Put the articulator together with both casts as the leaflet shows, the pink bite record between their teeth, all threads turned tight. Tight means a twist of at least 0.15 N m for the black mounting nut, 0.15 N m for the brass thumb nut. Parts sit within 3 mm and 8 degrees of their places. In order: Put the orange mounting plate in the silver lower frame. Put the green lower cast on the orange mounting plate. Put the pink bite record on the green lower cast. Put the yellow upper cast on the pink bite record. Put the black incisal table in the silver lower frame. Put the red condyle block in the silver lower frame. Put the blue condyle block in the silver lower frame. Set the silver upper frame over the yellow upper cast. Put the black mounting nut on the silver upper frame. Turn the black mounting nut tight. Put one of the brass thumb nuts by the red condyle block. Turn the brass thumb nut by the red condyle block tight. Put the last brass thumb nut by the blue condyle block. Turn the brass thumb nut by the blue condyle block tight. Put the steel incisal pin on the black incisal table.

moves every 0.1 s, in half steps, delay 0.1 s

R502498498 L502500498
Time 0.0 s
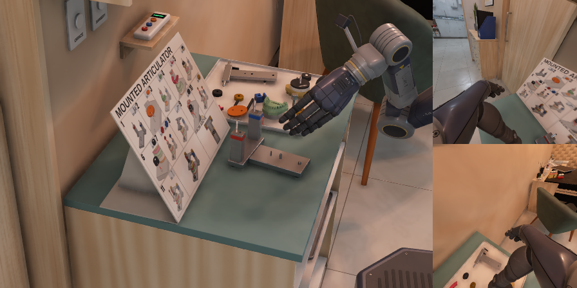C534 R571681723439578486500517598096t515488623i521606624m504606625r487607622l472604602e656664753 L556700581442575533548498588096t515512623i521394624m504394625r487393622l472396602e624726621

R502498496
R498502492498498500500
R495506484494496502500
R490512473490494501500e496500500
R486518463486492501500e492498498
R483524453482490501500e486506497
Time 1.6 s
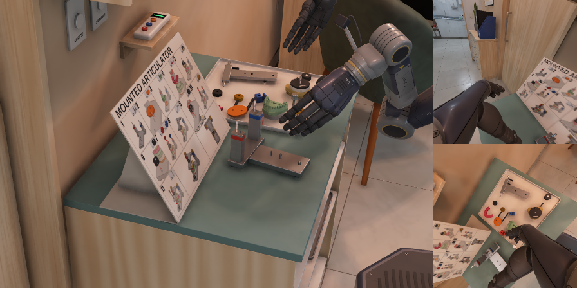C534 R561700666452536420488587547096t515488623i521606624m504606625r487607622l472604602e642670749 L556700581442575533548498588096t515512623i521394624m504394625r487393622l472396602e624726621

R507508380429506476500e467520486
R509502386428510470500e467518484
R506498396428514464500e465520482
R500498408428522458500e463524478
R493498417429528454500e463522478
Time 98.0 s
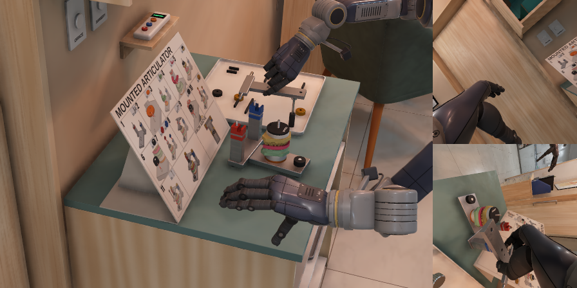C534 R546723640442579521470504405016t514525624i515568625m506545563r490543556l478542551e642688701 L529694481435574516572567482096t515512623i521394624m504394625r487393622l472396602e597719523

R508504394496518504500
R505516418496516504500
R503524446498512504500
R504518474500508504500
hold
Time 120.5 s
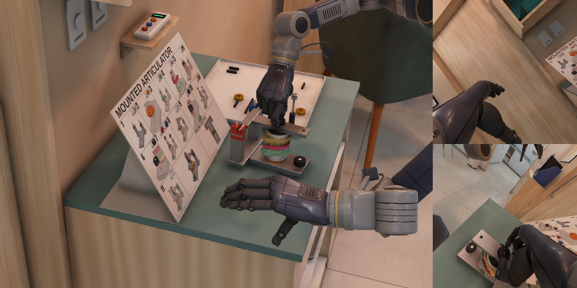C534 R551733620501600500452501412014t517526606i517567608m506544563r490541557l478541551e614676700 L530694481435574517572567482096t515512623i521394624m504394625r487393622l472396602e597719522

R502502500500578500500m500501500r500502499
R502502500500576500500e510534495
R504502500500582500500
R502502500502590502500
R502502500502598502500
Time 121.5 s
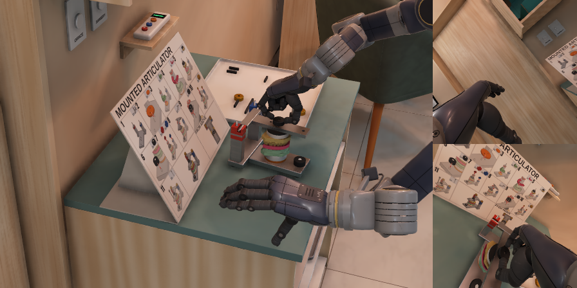C534 R551733620500600499417500556014t517526606i517566607m506545563r490543556l478542551e599702677 L529694481435574516572567482096t515512623i521394624m504394625r487393622l472396602e597719523

hold
hold
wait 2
Rt500503499i501496499
R502502502500496498500t499500500i500499500
R502502502500490498500t500498500i500501500
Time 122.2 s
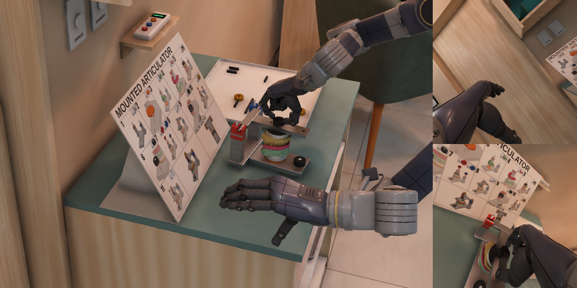C534 R551733620500600500420500560014t517526606i517567608m506545563r490543556l478542551e598703675 L529694481435574517572567482096t515512623i521394624m504394625r487393622l472396602e597719523

R502502500500482500500t500497500i500503500
R502502500500452500500t499496500i499505500e529476548
R502500502500420500500t499496500
R502500502500406500500i499503500m500499503r500498502l500499502e569450582
R502498502500402500500t500499500m500500506r500499504l500499503
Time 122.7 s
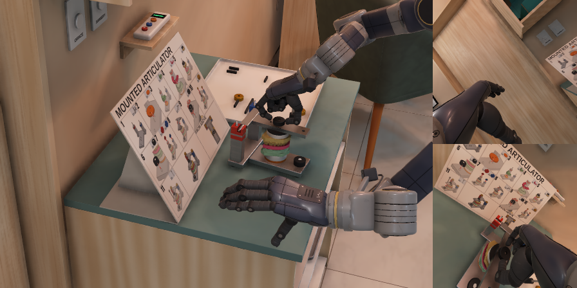C534 R551733620501600500402501519022t516522606i517571608m506545563r490543556l478542551e608695689 L529694481435574517572567482096t515512623i521394624m504394625r487393622l472396602e597719522

R502498500500402500500i500501500m500500506r500498507l501498506e556430564
R502500500498404500500m500500506l500500504
R500498500498412500500m500499505r500500504l500499502
R500496500498420502500m500499504r500500502l500500502
R500496500498424502500r500500502
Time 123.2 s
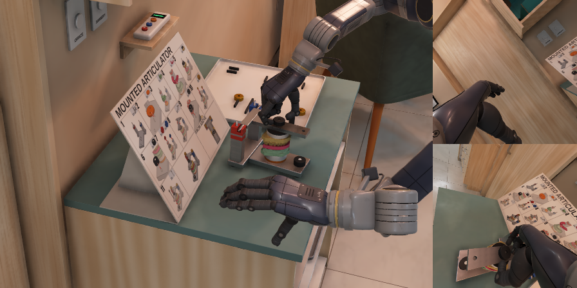C534 R551734620501600501422501438022t516521606i517573608m506544572r490541563l478540556e616676700 L529694481435574516572567482096t515512623i521394624m504394625r487393622l472396602e597719523

R500498500498426502500
R498498498498428502500m500500501r500500502l500500502
R500498498498450500500r500499501
hold
R502498500500496500500l501499501
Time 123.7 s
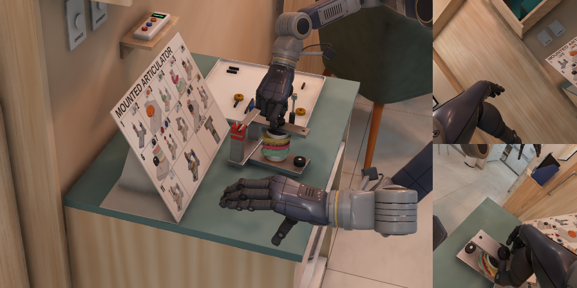C534 R551733620500600500467500405022t516521606i517573608m506544574r490540566l478540559e612676699 L529694481435574516572567482096t515512623i521394624m504394625r487393622l472396602e597719523

hold
hold
hold
R502500500e502518496
Re508540493
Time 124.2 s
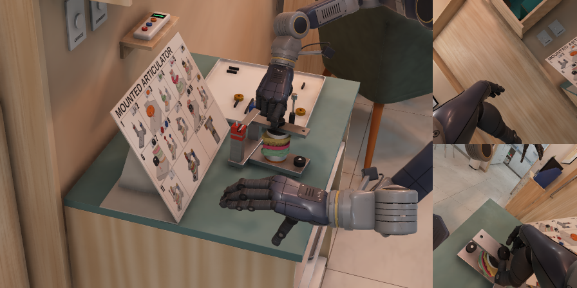C534 R551733620500600500468500405022t516521606i517573608m506544574r490540566l479539560e612677699 L529694481435574516572567482096t515512623i521394624m504394625r487393622l472396602e597719523

Re511550489
Re509550485
hold
hold
R502500500500498500500
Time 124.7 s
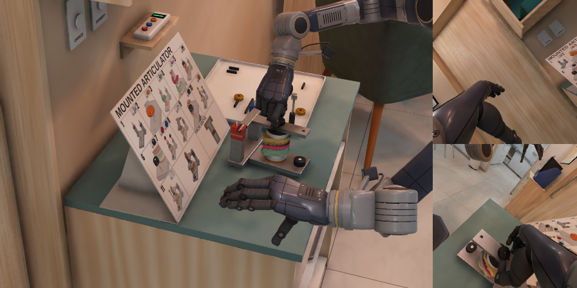C534 R551733620500600500468500405022t516521606i517573608m506544574r490540566l479539560e614686696 L529694481435574516572567482096t515512623i521394624m504394625r487393622l472396602e597719523

R502500500500496500500
R502498500500492500500
R502498498500482500500
R502500498500452500500
R502500498500420500500
